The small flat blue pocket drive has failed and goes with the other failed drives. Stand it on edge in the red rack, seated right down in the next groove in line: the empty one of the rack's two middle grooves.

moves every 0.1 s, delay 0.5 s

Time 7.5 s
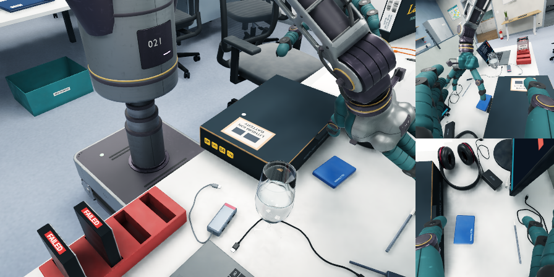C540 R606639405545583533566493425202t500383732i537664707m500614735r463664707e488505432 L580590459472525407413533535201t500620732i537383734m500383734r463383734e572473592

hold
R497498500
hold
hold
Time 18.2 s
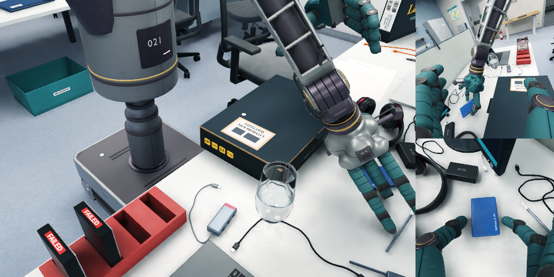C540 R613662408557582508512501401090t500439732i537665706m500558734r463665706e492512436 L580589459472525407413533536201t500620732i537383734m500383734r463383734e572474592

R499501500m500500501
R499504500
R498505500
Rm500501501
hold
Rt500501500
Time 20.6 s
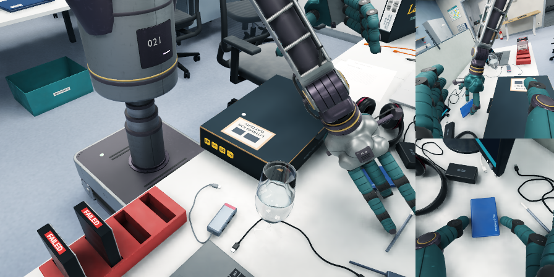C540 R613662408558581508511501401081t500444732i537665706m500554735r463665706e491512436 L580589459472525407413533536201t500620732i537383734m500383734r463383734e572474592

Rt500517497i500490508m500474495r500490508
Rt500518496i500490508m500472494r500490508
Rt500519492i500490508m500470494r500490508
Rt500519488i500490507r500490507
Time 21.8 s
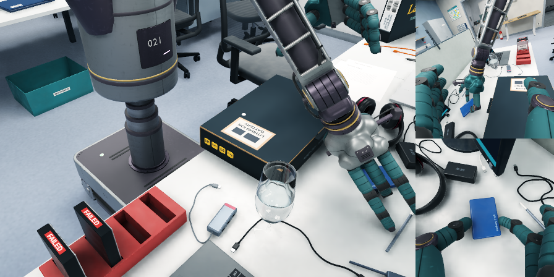C540 R613663407558582506511499401067t500453724i537643723m500549733r463652717e492512436 L580589459472525407413533536201t500620732i537383734m500383734r463383734e572474592

R498473500r500489506
R499463500t500517495r500489506
R498455500m500470492r500491505
R497447500500499501500r500493503
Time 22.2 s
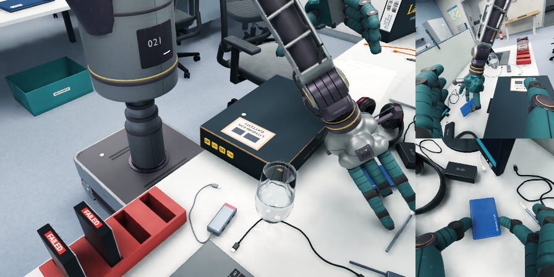C540 R613662407557582506512499401067t500453724i537631729m500549734r463647720e492510436 L580590459472525407413533536201t500620732i537383734m500383734r463383734e572474592

R493444500498499501500
R484444502495500502500
R473449504491501504500
R465453507488501505500
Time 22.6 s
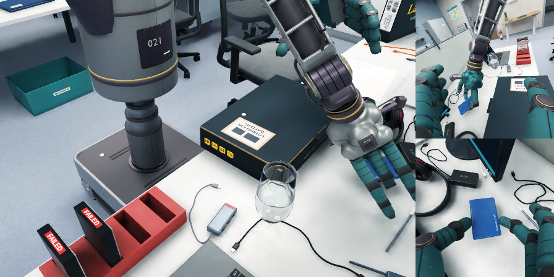C540 R613653408558581507511501401067t500453724i537624732m500549734r463631729e490502436 L580589459472525407413533536201t500620732i537383734m500383734r463383734e572474592

R460457508486501506500
R458459507485501507500
R458460507485502507500
R458462506485502508500
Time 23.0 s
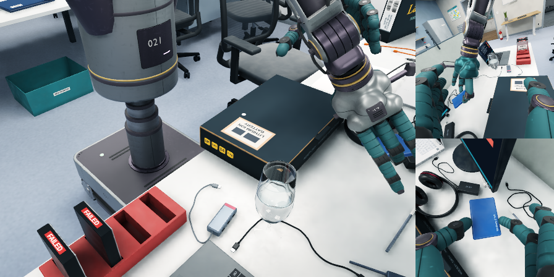C540 R610632408557582504511497401067t500453724i537624732m500549734r463624732e487483440 L580590459472525407413533536201t500620732i537383734m500383734r463383734e572474592

R456466505485501509500
R453474502486500511500
R448483498486500513500t500516496m500469491
R445492494487499515500
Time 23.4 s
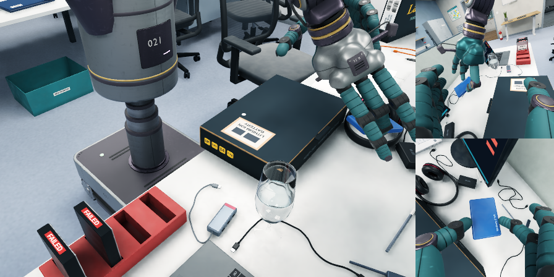C540 R597617411554584489510481402067t500453724i537624732m500549734r463624732e480457451 L580589459472525407413533536201t500620732i537383734m500383734r463383734e573474592

R444497492487499516500
R444499490487499516500
R444499491487499516500
R443499490487498516500
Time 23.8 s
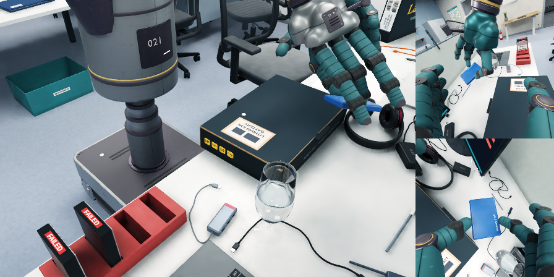C540 R578601413546584470511461409067t500453724i537624732m500549734r463624732e478440474 L580589459472525407413533536201t500620732i537383734m500383734r463383734e573474592

R443500490488498517500
R445500488489499518500
R449500486490500519500e531551569
R453500485491501520500e532559564
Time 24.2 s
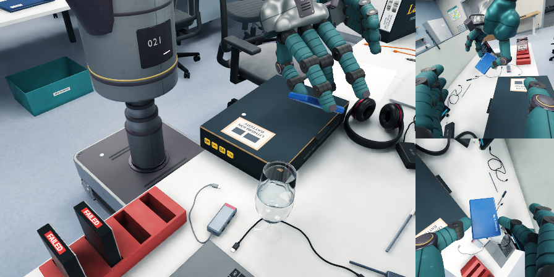C540 R556600410532584457522449417067t500452724i537624732m500548734r463624732e481438498 L580589459472525407413533536201t500620732i537383734m500383734r463383734e573474592

R456499484493501521500e531563555
R457498483494501521500
R458498482494501521500
R458499482493501521500
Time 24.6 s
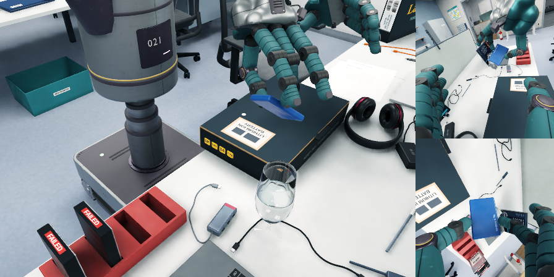C540 R533600406517582446537444426067t500452724i537624732m500548734r463624732e486443517 L580589459472525407413533536201t500620732i537383734m500383734r463383734e573474592

R457500482493501521500
R456502481494501520500
R456505478496501520500
R456511473498502518500
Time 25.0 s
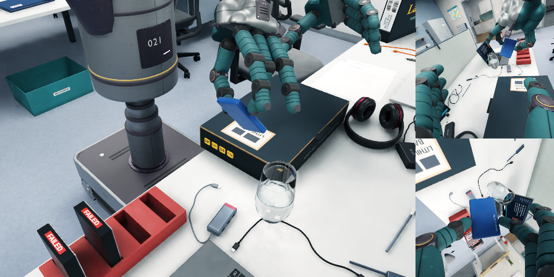C540 R515600399496580440551450430067t500452724i537624732m500548734r463624732e495460535 L580589459472525407413533536201t500620732i537383734m500383734r463383734e572474592

R457517468499504516500
R459521466500505514500e520554467
R460522466501505513500
R462523466501505512500
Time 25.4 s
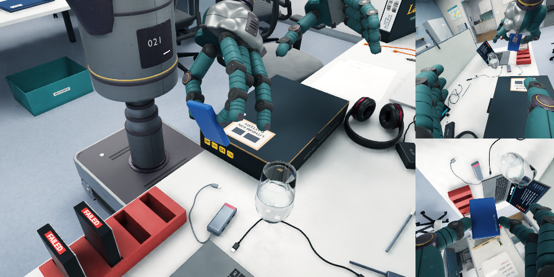C540 R498600392475571435563461433067t500452724i537624732m500548734r463624732e503480542 L580589459472525407413533535201t500620732i537383734m500383734r463383734e572474592

R463526467501504511500
R469532473501503509500
R476537480501501505500
R485536488500500502500e501536483
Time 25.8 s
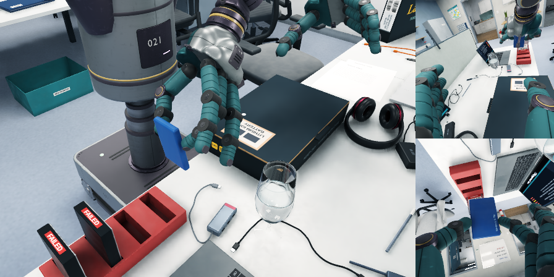C540 R480607380456563436567476430067t500452724i537624732m500548734r463624732e511499533 L580589459472526407413533535201t500620732i537383734m500383734r463383734e572474592

R491531493e500530490
R496522497e499523497
R498514498e499514498
R499505498e499506498
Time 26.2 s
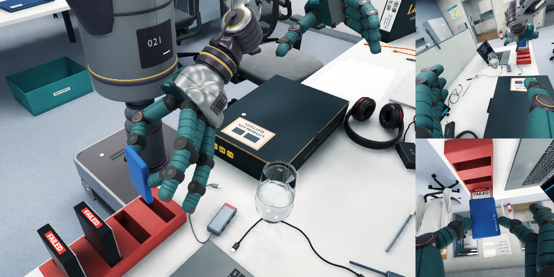C540 R466618367441557442564489424067t500452724i537624732m500548734r463624732e516517516 L580590459472526407413533535201t500620732i537383734m500383734r463383734e572473592

Re500501497
hold
R499498501
hold
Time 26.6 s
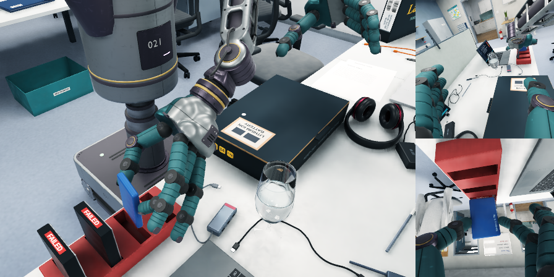C540 R461631364439555443564491424067t500452724i537624732m500548734r463624732e516529511 L580590459472526407413533536201t500620732i537383734m500383734r463383734e572474592

R498499500
R498500500500498500500
R496501501500497499500
R495502503500495498500
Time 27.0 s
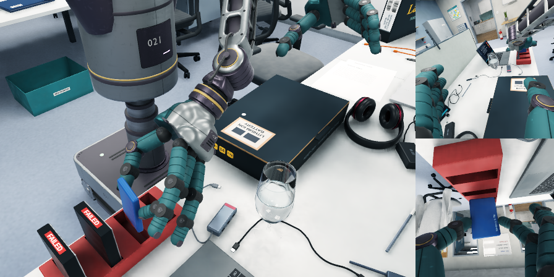C540 R461633363440555442565491424067t500452724i537624732m500548734r463624732e515531510 L580590459472525407413533536201t500620732i537383734m500383734r463383734e573474592

R493505503499493497500
R491508504499492496500
R491512503500493497500
R495517502500496498500
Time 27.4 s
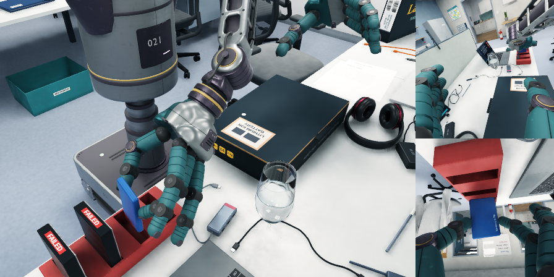C540 R461633363441555442565491425067t500452724i537624732m500548734r463624732e516530511 L580589459472525407413533536201t500620732i537383734m500383734r463383734e572474592

R497521500
R499521499
R498518499
R498514500
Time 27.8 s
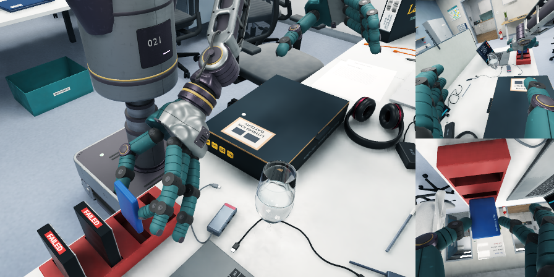C540 R459636364448557436571488431067t500452724i537624732m500548734r463624732e516527513 L580589459472525407413533536201t500620732i537383734m500383734r463383734e573474592

R498509500
R499506501
R499504501
hold
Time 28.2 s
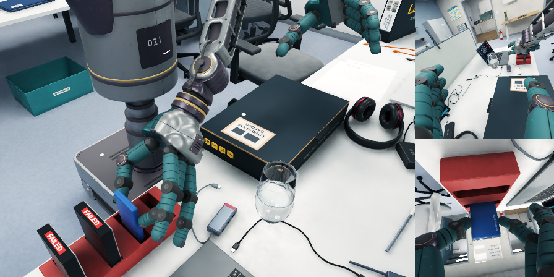C540 R458644364451557434574486434067t500452724i537624732m500548734r463624732e515532512 L580590459472525407413533536201t500620732i537383734m500383734r463383734e572474592

R499501500
hold
hold
R499499500
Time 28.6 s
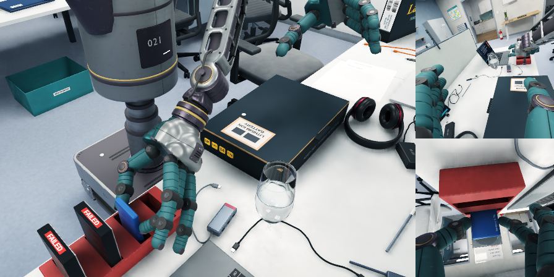C540 R458649364451557434573486433067t500452724i537624732m500548734r463624732e515536512 L580589459472525407413533536201t500620732i537383734m500383734r463383734e572474592

hold
hold
hold
R499498500
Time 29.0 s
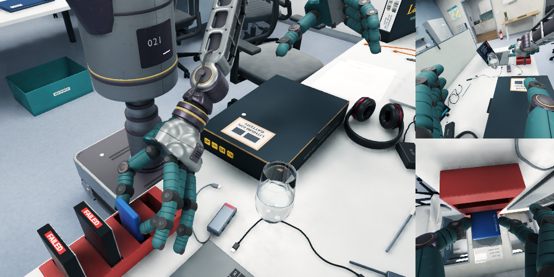C540 R458649364451557434574486434067t500452724i537624732m500548733r463624732e515536512 L580589459472525407413533536201t500620732i537383734m500383734r463383734e573474592

hold
hold
hold
R498499500t500513497m500477494
Rt500504499m500492498
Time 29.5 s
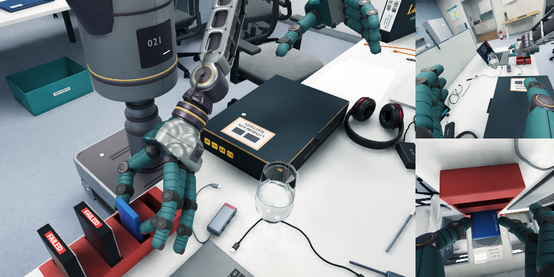C540 R458649364451557434574486434067t500452724i537624732m500548733r463624732e515536512 L580589459472525407413533536201t500620732i537383734m500383734r463383734e573474592

Rt500500501m500500501
Rt500499503m500501501
R499499500t500499505m500501501
Rt500500505m500501500
Rt500493505i500507497m500505500r500507497
Rt500486504i500521489m500510500r500523488
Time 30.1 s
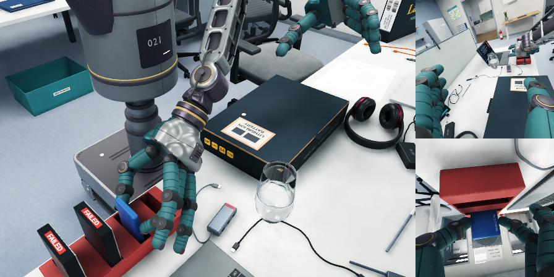C540 R458649364451558434574486434069t500451725i537624732m500549734r463624732e515536511 L580589459472525407413533536201t500620732i537383734m500383734r463383734e572474592

Rt500484502i500522488m500512500r500527485
Rt500490500i500522486m500508500r500525484
Ri500520485r500518487
Ri500516488r500512491
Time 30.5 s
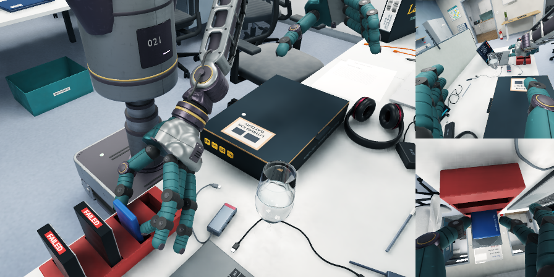C540 R458649364451558434574486434073t500449730i537624732m500551735r463624732e515536512 L580589459472525407413533536201t500620732i537383734m500383734r463383734e573474592

Ri500510492r500507494
R500499502i500504496
R503498504
R507494508i500501499r500502498
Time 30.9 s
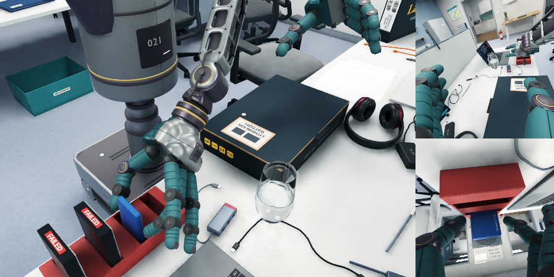C540 R458649364451558434574486434098t500435732i537647720m500562735r463651717e515536512 L580589459472525407413533536201t500620732i537383734m500383734r463383734e573474592

R510488511
R511480514r500503497
R511473514
R512466514
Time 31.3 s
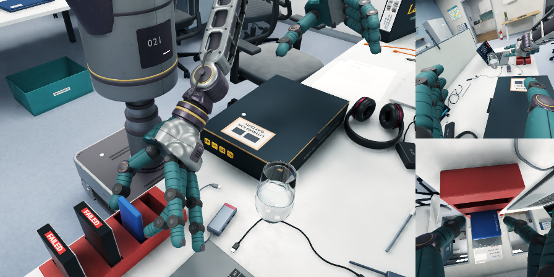C540 R458649364451558434574486434100t500434732i537663708m500562735r463662709e515536512 L580589459472525407413533536201t500620732i537383734m500383734r463383734e572474592

R512461513r500504496
R511462512
R510465511
R508472508
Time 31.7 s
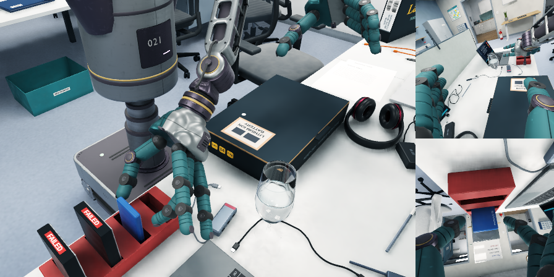C540 R463643369452557434574486434100t500434732i537664707m500562735r463661709e515533517 L580589459472525407413533536201t500620732i537383734m500383734r463383734e573474592

R506477506
R503484504r500505495
R502489503
hold
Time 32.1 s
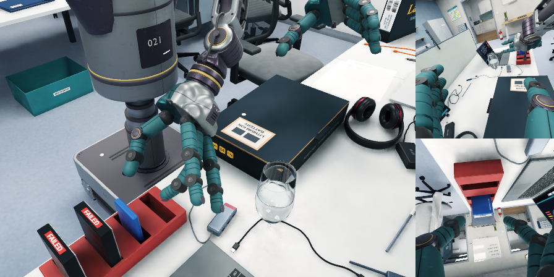C540 R468629375452558434574486434100t500434732i537664707m500562735r463661710e515520525 L580589459472525407413533536201t500620732i537383734m500383734r463383734e573474592

hold
hold
hold
hold
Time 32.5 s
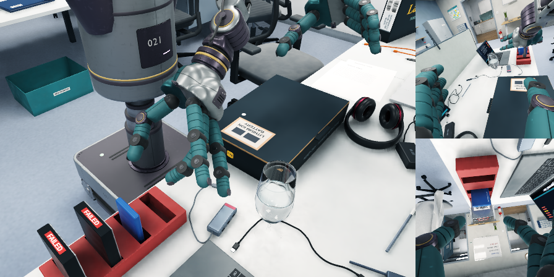C540 R471621377452558434574486434100t500434732i537664707m500562735r463661710e514513529 L580589459472525407413533536201t500620732i537383734m500383734r463383734e573474592

hold
R498499500
hold
hold
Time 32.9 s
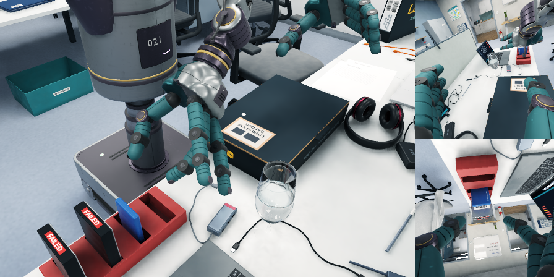C540 R471621377451558434574486434100t500434732i537664707m500562735r463661710e514513530 L580589459472525407413533536201t500620732i537383734m500383734r463383734e573474592

hold
hold
hold
hold
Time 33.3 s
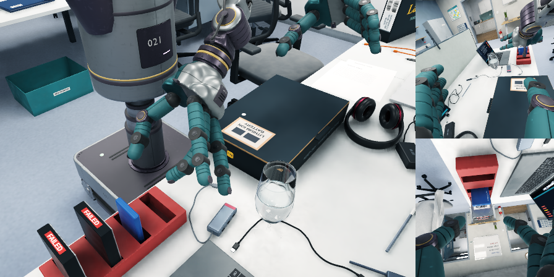C540 R471621378451558434574486434100t500434732i537664707m500562735r463661710e514514530 L580589459472525407413533536201t500620732i537383734m500383734r463383734e572474592

hold
hold
hold
hold
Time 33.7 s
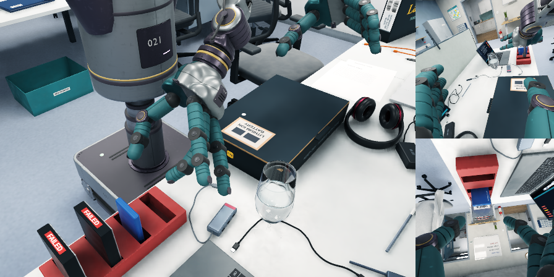C540 R471621378451558434574486434100t500434732i537664707m500562735r463661710e514514530 L580589459472525407413533536201t500620732i537383734m500383734r463383734e573474592

hold
hold
hold
hold
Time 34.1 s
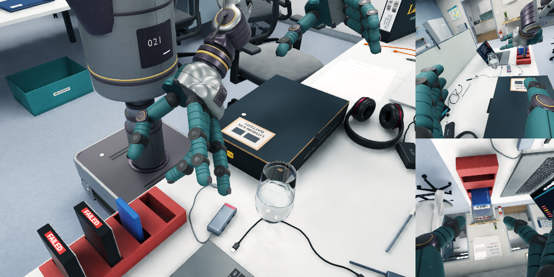C540 R471621378451558434574486434100t500434732i537664707m500562735r463661710e514514530 L580589459472525407413533536201t500620732i537383734m500383734r463383734e573474592

done
